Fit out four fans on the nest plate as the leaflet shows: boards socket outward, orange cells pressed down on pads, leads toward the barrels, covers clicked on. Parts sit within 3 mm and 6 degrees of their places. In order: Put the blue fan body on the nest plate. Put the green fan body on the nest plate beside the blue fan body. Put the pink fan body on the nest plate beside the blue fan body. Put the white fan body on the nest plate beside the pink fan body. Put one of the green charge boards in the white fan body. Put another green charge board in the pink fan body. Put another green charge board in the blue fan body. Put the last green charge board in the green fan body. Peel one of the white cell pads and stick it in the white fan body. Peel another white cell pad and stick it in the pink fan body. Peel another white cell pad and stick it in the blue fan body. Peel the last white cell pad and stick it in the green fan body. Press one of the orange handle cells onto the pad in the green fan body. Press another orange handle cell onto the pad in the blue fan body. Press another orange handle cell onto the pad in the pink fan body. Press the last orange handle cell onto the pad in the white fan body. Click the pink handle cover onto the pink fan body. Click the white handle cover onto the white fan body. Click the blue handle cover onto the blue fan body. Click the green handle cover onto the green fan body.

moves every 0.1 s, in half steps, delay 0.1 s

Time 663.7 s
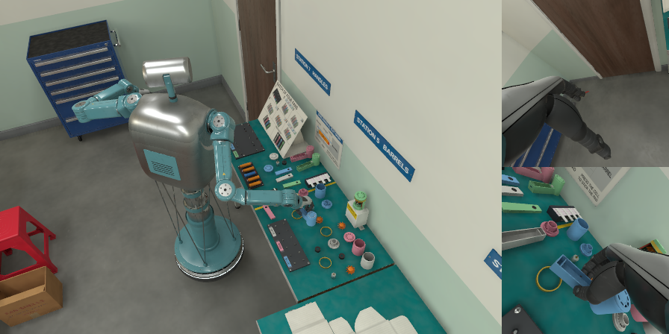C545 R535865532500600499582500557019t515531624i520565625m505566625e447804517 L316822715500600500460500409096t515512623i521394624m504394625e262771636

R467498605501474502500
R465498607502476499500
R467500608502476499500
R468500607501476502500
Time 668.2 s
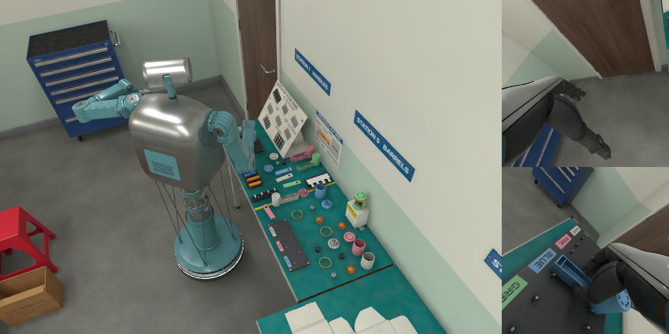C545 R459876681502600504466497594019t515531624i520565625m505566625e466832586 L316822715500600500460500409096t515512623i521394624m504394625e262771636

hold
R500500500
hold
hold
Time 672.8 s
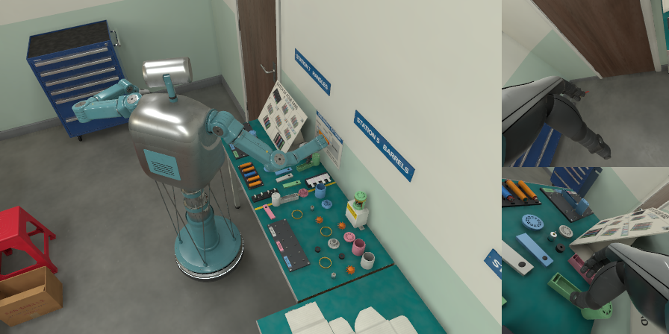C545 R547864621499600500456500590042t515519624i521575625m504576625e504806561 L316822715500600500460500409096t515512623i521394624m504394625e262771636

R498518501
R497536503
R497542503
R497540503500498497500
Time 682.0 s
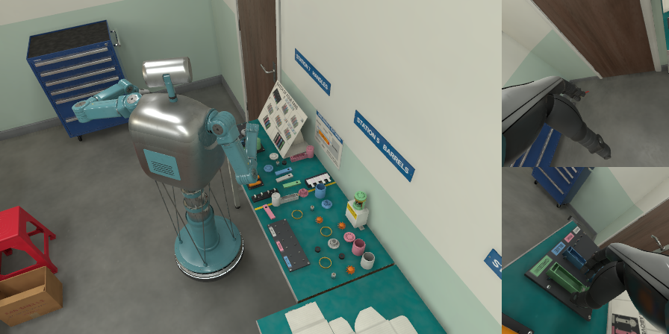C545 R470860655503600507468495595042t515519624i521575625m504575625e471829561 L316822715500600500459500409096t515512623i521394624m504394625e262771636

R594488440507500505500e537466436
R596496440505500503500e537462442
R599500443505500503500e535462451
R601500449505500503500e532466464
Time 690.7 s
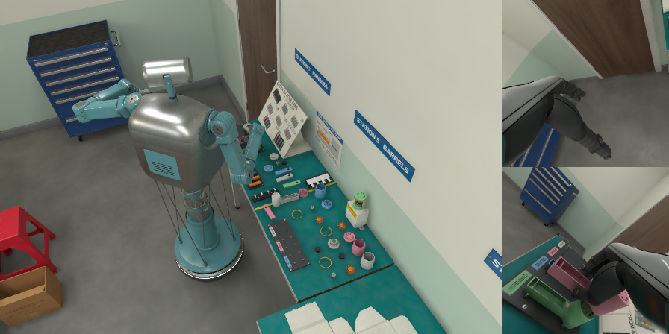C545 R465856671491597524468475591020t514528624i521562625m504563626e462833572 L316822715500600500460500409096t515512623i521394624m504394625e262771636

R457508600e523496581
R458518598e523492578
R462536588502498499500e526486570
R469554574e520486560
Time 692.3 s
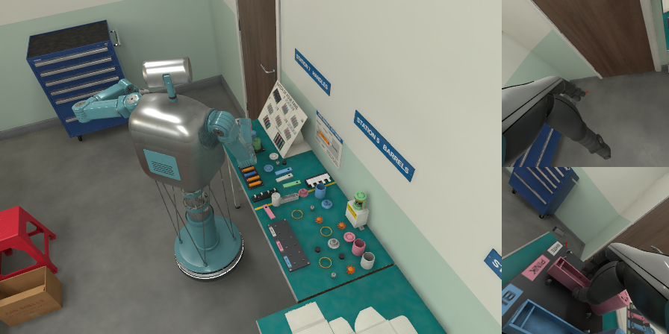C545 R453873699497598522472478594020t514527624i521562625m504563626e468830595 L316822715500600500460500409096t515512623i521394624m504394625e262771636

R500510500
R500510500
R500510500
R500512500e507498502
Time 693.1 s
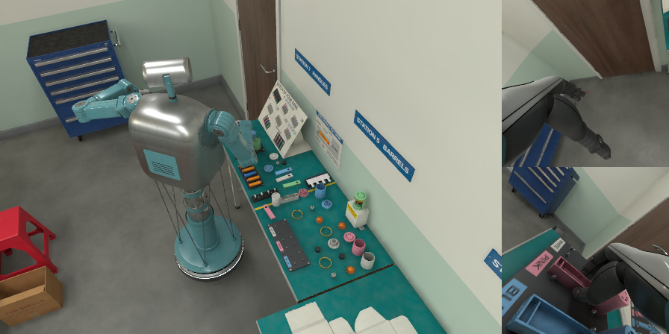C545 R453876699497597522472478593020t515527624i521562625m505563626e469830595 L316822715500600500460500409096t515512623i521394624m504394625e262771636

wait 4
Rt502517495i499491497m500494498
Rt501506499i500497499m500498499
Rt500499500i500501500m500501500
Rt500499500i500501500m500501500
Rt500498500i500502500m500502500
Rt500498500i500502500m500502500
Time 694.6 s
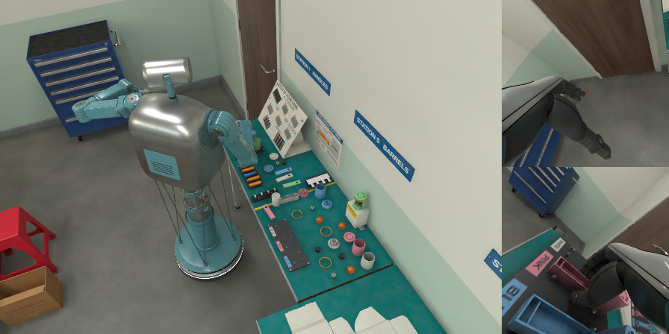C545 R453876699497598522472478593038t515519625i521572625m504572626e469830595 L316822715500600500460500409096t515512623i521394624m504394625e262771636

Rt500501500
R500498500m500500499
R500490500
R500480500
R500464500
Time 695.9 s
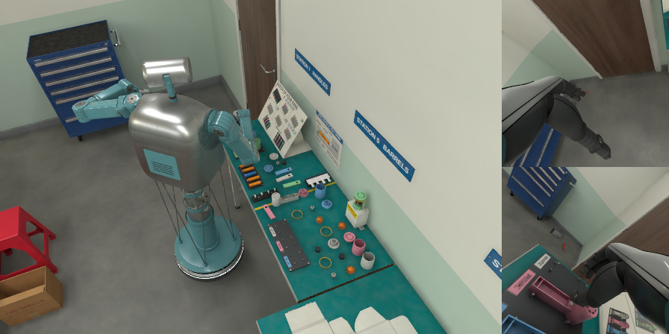C545 R453857699497598522472478593038t515520625i521573625m504573625e471829597 L316822715500600500460500409096t515512623i521394624m504394625e262771636

hold
B499498495
B497495487
B494491478
B491488469
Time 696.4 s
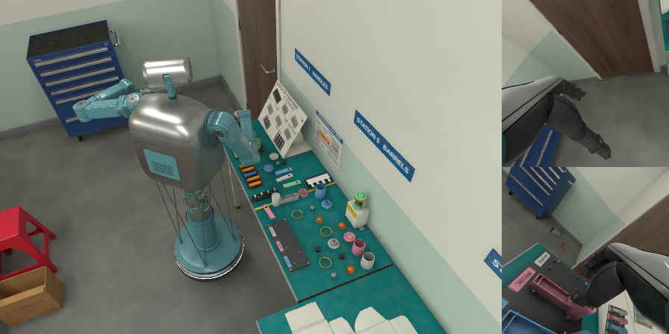C545 R456857696498598522474478594038t515520625i521573625m504573625e473829591 L321822716500600500457500410096t515512623i521394624m504394625e265771638

B489485461
R500500497 B488482453
B486479446
B483477440
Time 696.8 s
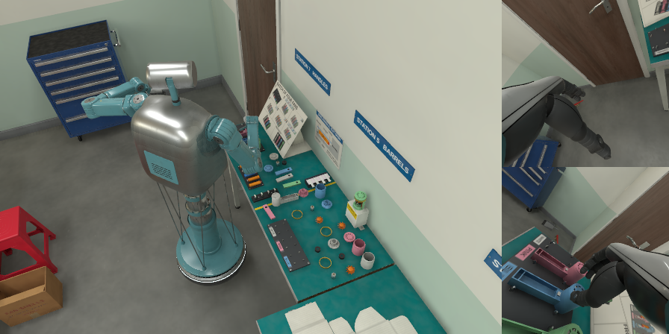C545 R471857681500598522485478596038t515520625i521573625m504573625e476829577 L338822716500600500447500415096t515512623i521394624m504394625e274771644

B481475435
B480473430
B479472426
B479471423
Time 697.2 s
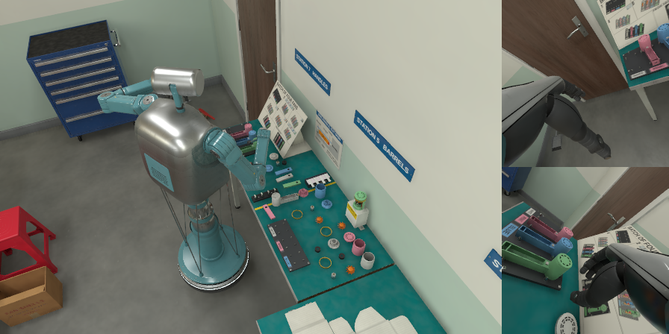C545 R493857650505598522504478597038t515520625i521573625m504573625e477829547 L370822711500600500431500427096t515512623i521394624m504394625e293771654

B478471422
B478470421
B478470421
B478471423
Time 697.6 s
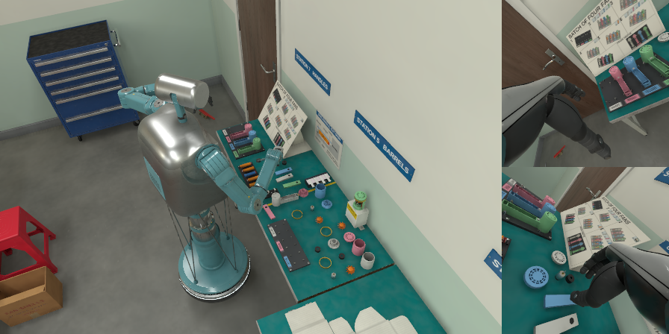C545 R512857608510598520528478593038t515520625i521573625m504573625e471829512 L407822697500600500416500446096t515512623i521394624m504394625e318771660

B479472426
B480474430
R500500503498500501500 B481475434
B483477439
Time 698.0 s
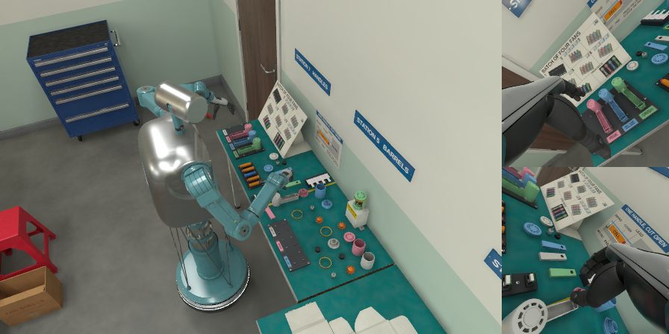C545 R519857560514598517551478583038t515520625i521573625m504573625e453829475 L441822673500600500405500469096t515512623i521394624m504394625e348771660

R500500500 B485479445
B488482452
B490485460
B492488468
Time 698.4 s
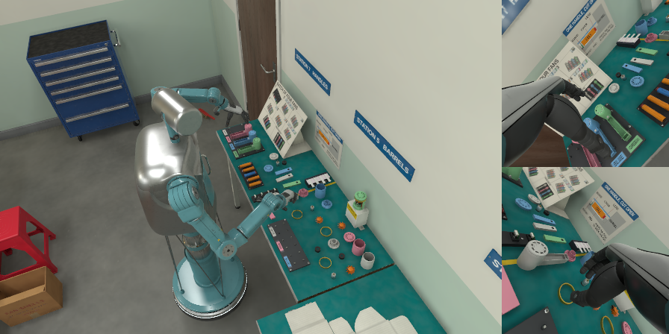C545 R518857532516598514563479575038t515520625i521573625m504573625e443828460 L457822655500600500401500484096t515512623i521394624m504394625e361771657

B494491477
B496494486
hold
hold
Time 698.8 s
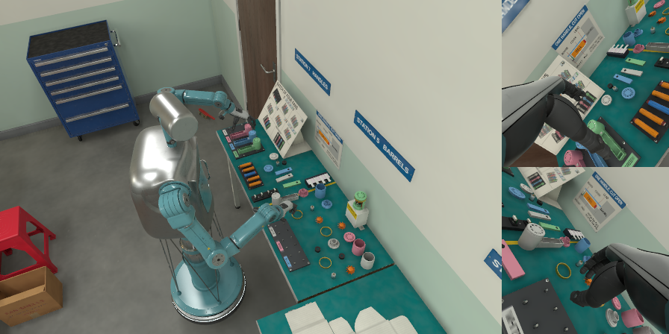C545 R515857518517598513568479570038t515520625i521573625m504573625e435828452 L464822645500600500400500491096t515512623i521394624m504394625e368771654

hold
hold
hold
R496492477500506500500 Lt500498501i500502501m500503500
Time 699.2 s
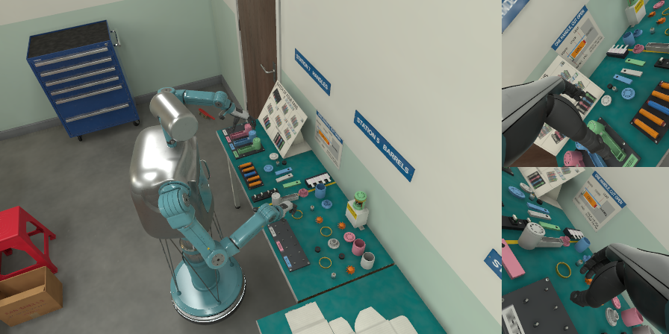C545 R515857518517598513568479570038t515520625i521573625m504573625e435828452 L464822645500600500400500491096t515512623i521394624m504394625e368771654

R491484453498512501500 Lt500492501i500508501m500508500
R483476425498518504500 Lt500489501i500511501m500512500
R482472415498522504500 Lt500488500i500513500m500512500
R489482441 Lt500488500i500511500m500512500e497516497
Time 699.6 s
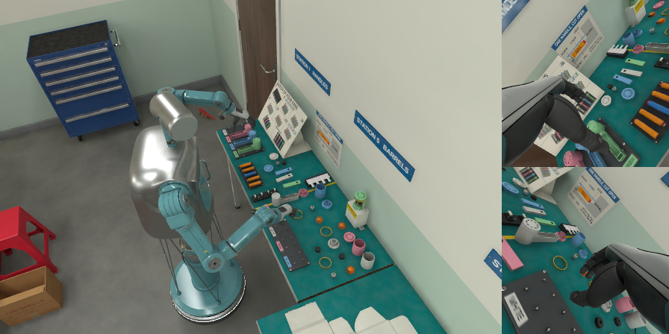C545 R513853506517598510575480563038t515520625i521573625m504573625e430829444 L464822645500600500400500491084t515503624i521404626m504403625e368771654

R496494480498506501500 Lt500488500i500511500m500512500e499534493
Lt500486500i500512500m500512500e499544490
Lt500488500i500511500m500512500e501546489
Lt500490500i500505500m500503500e502548487
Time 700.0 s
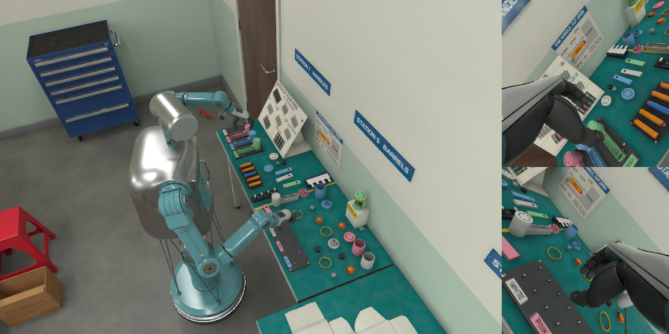C545 R512851501517598509579481559038t515520625i521573625m504573625e429828443 L464822645500600500400500491058t515490624i521417626m504416625e368777653

Lt500501500m500501500e505550485
R500500500 Lt500499500i500502500m500503500e507550483
Lt501488498i500510499m500507499e510552481
Lt500499500i500502500m500502500e513556478
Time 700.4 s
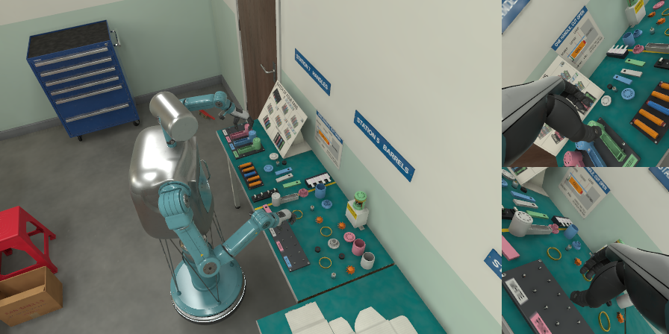C545 R512851501517598509579481559038t515520625i521573625m504573625e429828443 L464822645500600500400500491045t515483624i521423626m504423625e370790649

R500500497 Lt500501500m500501500e516554478
R494490466498508501500 L508508485500508500500m500499500e519534489
R486474425498518504500 L521516466500516500500e523510502
R480466401498524504500 L534526444500526500500
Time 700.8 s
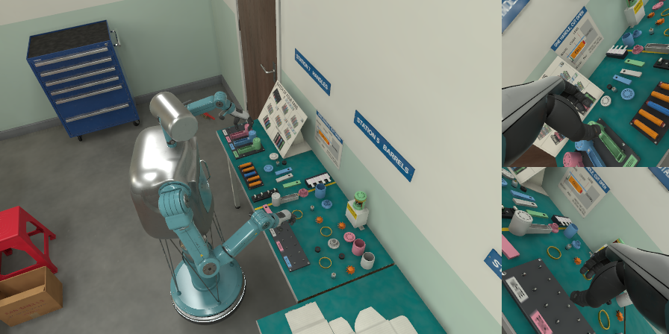C545 R511851498516598508580482558038t515520625i521573625m504573625e428829442 L465823644500600500400500493041t515481624i521425625m504425625e372797646

R479468396498526504500 L545534429500532500500
R480468398498526504500 L550538423500536500500
R479468399500526506500 L551538421499538498500
R476466399500526506500 L548538421499538498500
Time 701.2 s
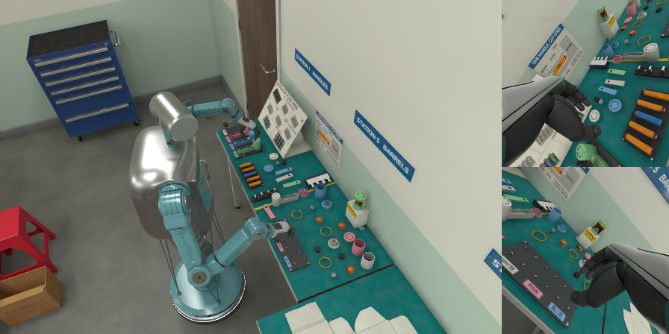C545 R507843477515599504589485542038t515520625i521573625m504573625e421826431 L474830630499600500401499516042t515482624i521425626m504425625e381795650

R476466399500526506500e469482464 L548538421499538498500e572512501
R475462400497526505500 L550540420499538498500e575538483
R472460403497526505500 L551540419499538498500e575554467
R469458406500526506500 L550538420499538498500
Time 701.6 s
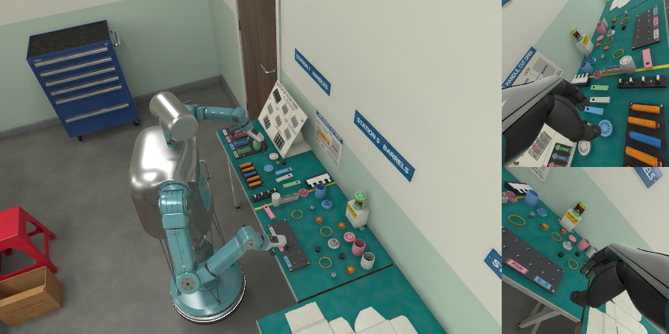C545 R501835452511599501597489522038t515520625i521573625m504573625e412820420 L485839612500600500411499546042t515482624i521425626m504425625e401800649

R467456407500526506500 L550538420499538498500
R464454410500526506500 L550538420500538500500
R461452412500526506500 L550538420500538500500
R459448413500528506500 L550538420499538498500
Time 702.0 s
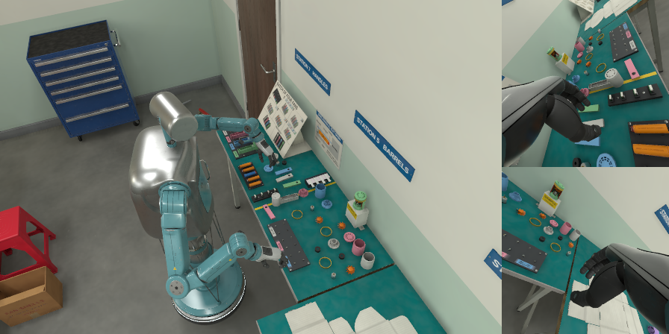C545 R494825433508600499600492503038t515520625i521573625m504573625e406815414 L496847595499600500427499569042t515482624i521425626m504425625e417809638

R456444416502528506500 L548538421499538498500
R452444420502526506500 L548538421502536499500
R452442423501526507500 L548538421502536499500
R450442427500526506500e484466469 L548536421499536498500
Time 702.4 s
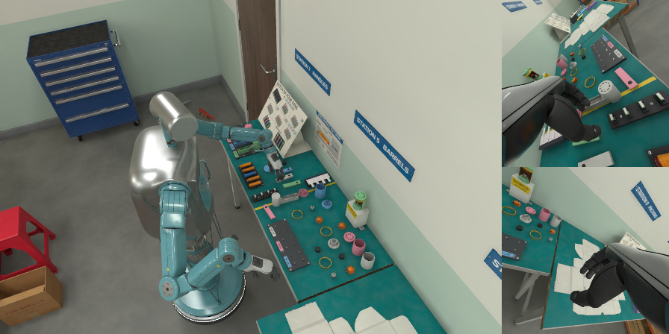C545 R485815417505600500599496485038t515520625i521573625m504573625e404812411 L506855580500600500446499584042t515482624i521425626m504425625e430812628

R451444431501524504500e467448459 L546536425499536498500
R460456447501518504500e466446464 L535528440500528500500
R474468467501512504500e476458473 L524518461502518499500
R486484483e485476486 L513510481500510497500
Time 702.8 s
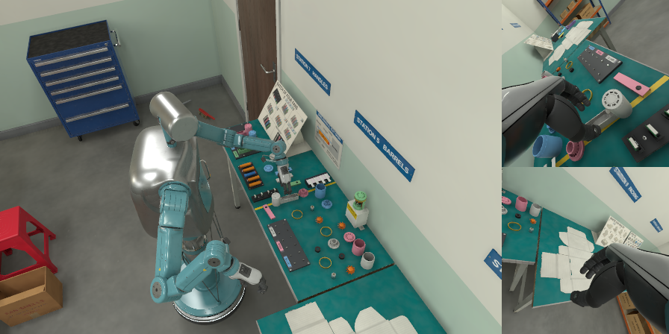C545 R475802402501600500595499468038t515520625i521573625m504573625e397801403 L516862563499600500471500596042t515482624i521425626m504425625e446810610

R496494495500502500500
L501500502500500500500
hold
R500502500 L500500500
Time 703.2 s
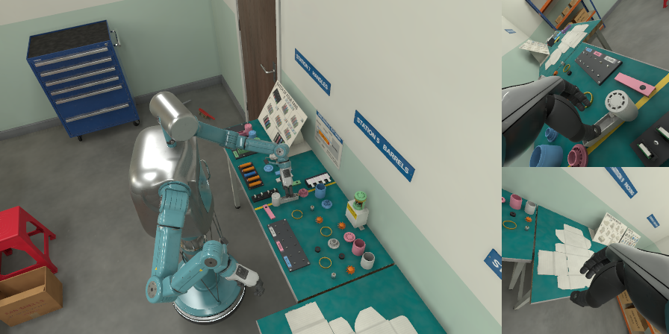C545 R474801401501600500594500466038t515520625i521573625m504573625e397800402 L517863562500600500474500596042t515482624i521425626m504425625e447810609

hold
L500516503
L500534506
L500542503500498500500
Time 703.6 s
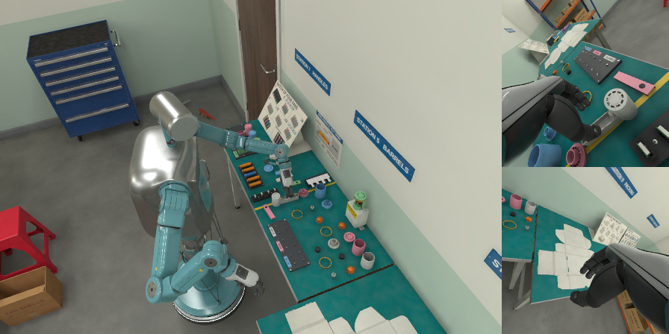C545 R474801401501600500594500466038t515520625i521573625m504573625e397800402 L517866562500600500473500596042t515482624i521425626m504425625e447810609

L501542502
L498538501
L498532501
L500526500
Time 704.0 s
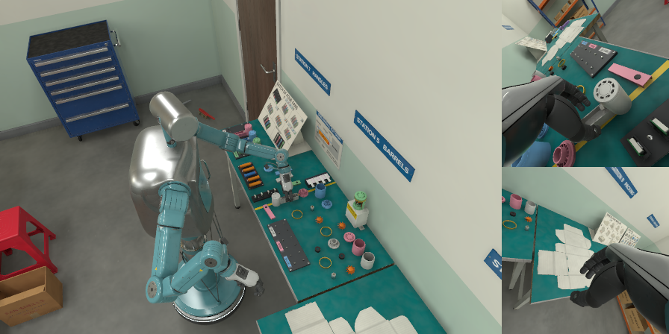C545 R474801401501600500594500466038t515520625i521573625m504573625e397800402 L517875563500600500473500596042t515482624i521425626m504425625e447812605

L502522499
L500514500
hold
hold
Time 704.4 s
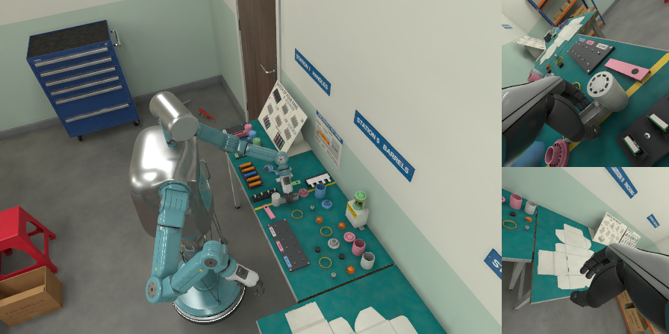C545 R474801401501600500594500466038t515520625i521573625m504573625e397800402 L517878563500600500473500596042t515482624i521425626m504425625e447812604

Lt500498500i500502500m500501500
Lt500495500i500505500m500504500
Lt500495500i500505500
Lt500496500i500505500m500504500
Lt500496500i500505500m500504500
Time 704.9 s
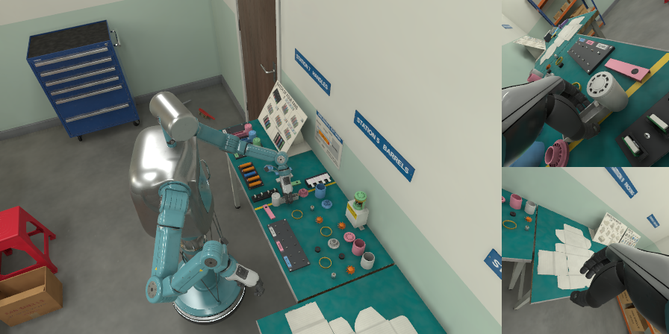C545 R474801401501600500594500466038t515520625i521573625m504573625e397800402 L517878563500600500473500596034t515478624i521429626m504428625e447812604

Li500505500m500504500
Lt500497500i500506500m500504500
Lt500496500i500506500m500504500
Li500506500m500504500
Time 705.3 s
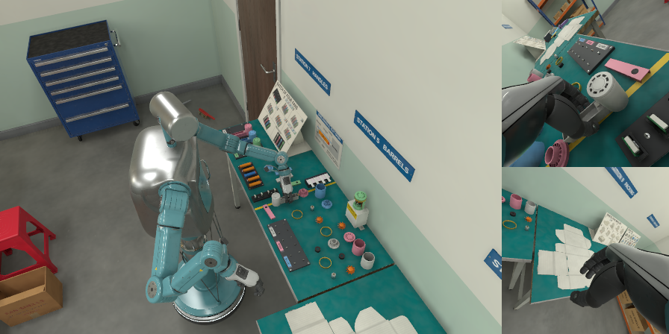C545 R474801401501600500594500466038t515520625i521573625m504573625e397800402 L517878563500600500473500596024t516474624i521436626m504434625e447812604

Lt499501500i500501499m500504500
Li500500499m500504500
Lm500504500
Lt500497500i500501500m500499500
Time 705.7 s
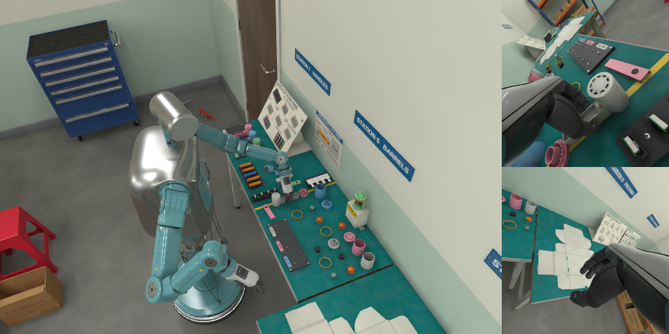C545 R474801401501600500594500466038t515520625i521573625m504573625e397800402 L517878563500600500473500596023t515475624i521437625m504438625e447812604

Lt501489498i500506499m500501499
Lt502481495i499511497m500504498
Lt502479493i499513495m500507497
Li499513495
L500488500500498500500t502480494i500514495m500508497
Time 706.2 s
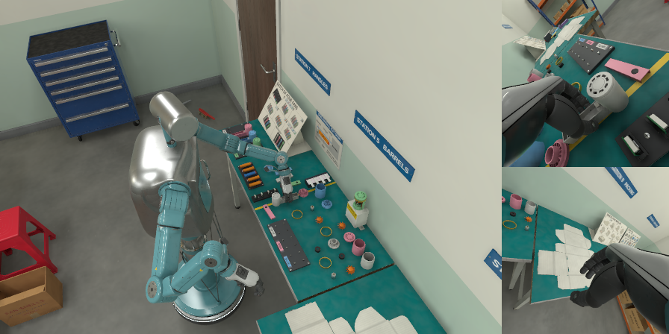C545 R474801401501600500594500466038t515520625i521573625m504573625e397800402 L517878563500600500473500596019t515472624i521438625m504437625e447812604

L500470500500494500500
L498452507500482500500
L496438514498470501500
L491436526498464501500
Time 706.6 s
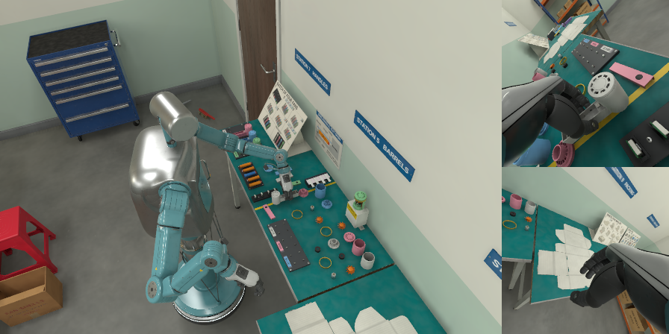C545 R474801401501600500594500466038t515520625i521573625m504573625e397800402 L517871564500600500464500593019t515472624i522438625m504438625e443813610

L487442537500462500500
L486454542500462500500
L484466546498462501500
L482478553498462501500
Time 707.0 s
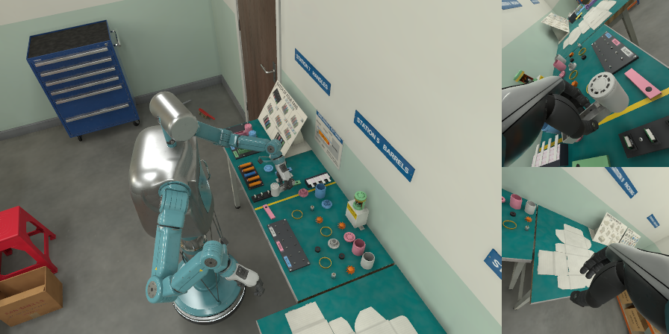C545 R474801401501600500594500466038t515520625i521573625m504573625e397800402 L514859572500600500439500580019t515472624i522438625m504438625e434814621

L480482560500462500500
L477488565500462500500
L475494572500460500500
L475498578500460500500
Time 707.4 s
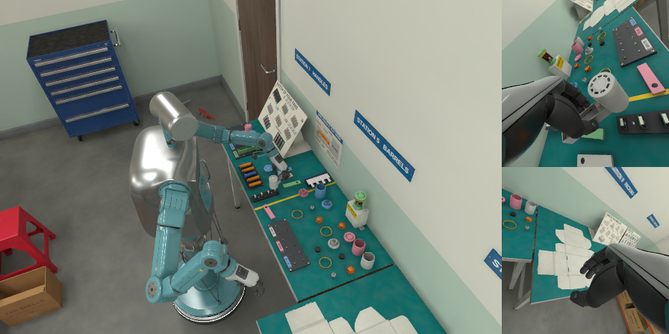C545 R474801401501600500594500466038t515520625i521573625m504573625e397800402 L510856583500600500422501562019t515472624i522438625m504438625e427814627

L474498580500462500500
L473500582500462500500
L472500580501462502500
L472500580501462502500
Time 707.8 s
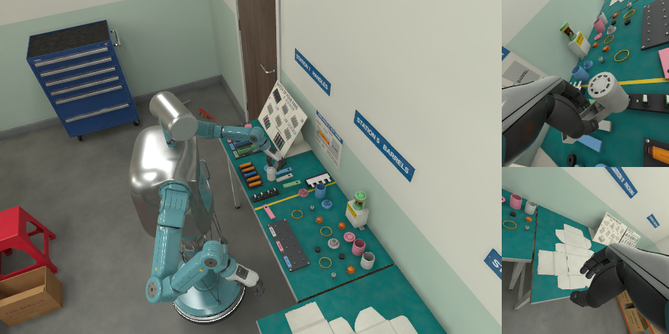C545 R474801401501600500594500466038t515520625i521573625m504573625e397800402 L503856602501600500406501533019t515472624i522438625m504438625e412813636

L471500583500462500500
L471502583500462500500
L473500582500462500500
L473500582500460500500
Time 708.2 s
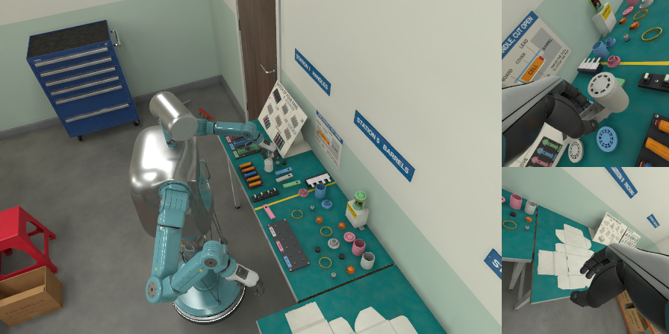C545 R474801401501600500594500466038t515520625i521573625m504573625e397800402 L497856619501600500400501506019t515472624i522438625m504438625e402810641

L471500583501460502500
L470500581501462502500
L473500582500462500500
L473500582500462500500
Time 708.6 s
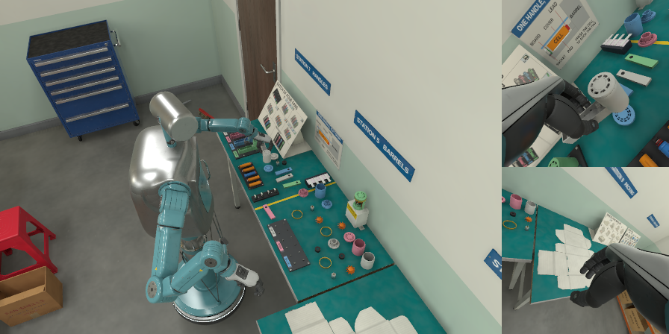C545 R474801401501600500594500466038t515520625i521573625m504573625e397800402 L491856637500600500403500477019t515472624i522438625m504438625e394808643

L473500582501460502500
L472500580501460502500
L472502580500462500500
L471502583500462500500
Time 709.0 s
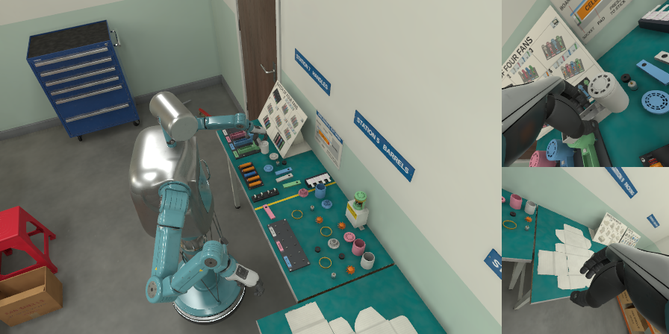C545 R474801401501600500594500466038t515520625i521573625m504573625e397800402 L485856655500600499414500450019t515472624i522438625m504438625e390808643

L473500582501462502500
L473500579501460502500
L473498576502460499500
L472498575502462499500
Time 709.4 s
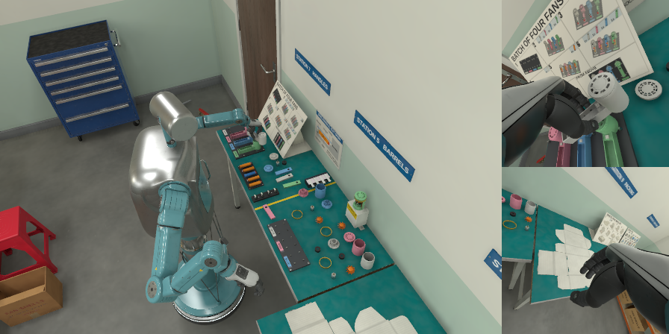C545 R474801401501600500594500466038t515520625i521573625m504573625e397800402 L478856672500600499432500427019t515472624i522438625m504438625e389808642

L472500569501462502500
L474502565501462502500
L474500562500462500500
L473500558500460500500
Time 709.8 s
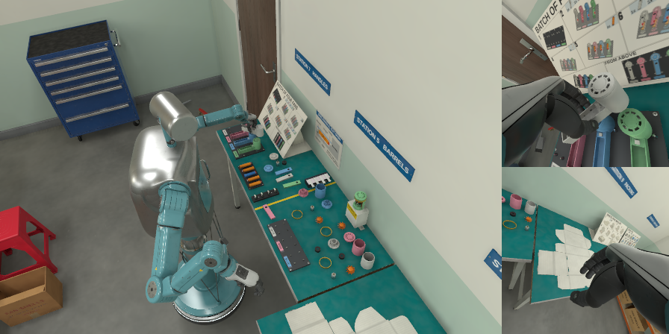C545 R474801401501600500594500466038t515520625i521573625m504573625e397800402 L473856687500600500455500411019t515472624i522438625m504438625e392809642

L473498555501460502500
L469498562501466502500
L459500572503474500500
L446500576502472499500
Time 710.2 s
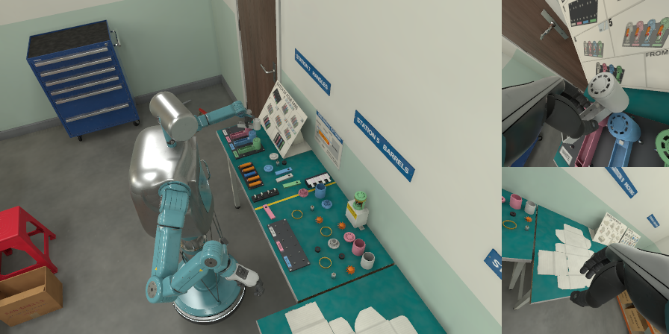C545 R474801401501600500594500466038t515520625i521573625m504573625e397800402 L466856699500600499480499402019t515472624i522438625m504438625e395808643

L435500572500466500500
L438510556500462500500
L447522543501462502500
L461540528501462502500
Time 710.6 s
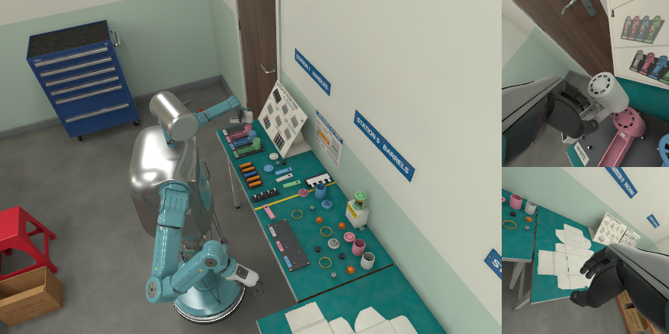C545 R474801401501600500594500466038t515520625i521573625m504573625e397800402 L454857712501600499502499400019t515472624i522438625m504438625e395807644

L473550518501462502500
L485554507500468500500
L494550505502476499500
L498534501503486500500
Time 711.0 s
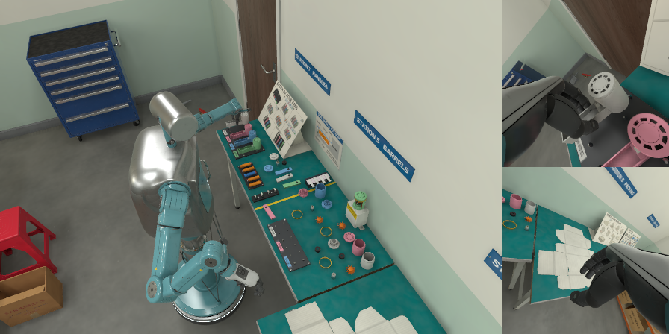C545 R474801401501600500594500466038t515520625i521573625m504573625e397800402 L448866717500600499528499404019t515472624i522438625m504438625e402808642

hold
L500500500500500500500
hold
hold
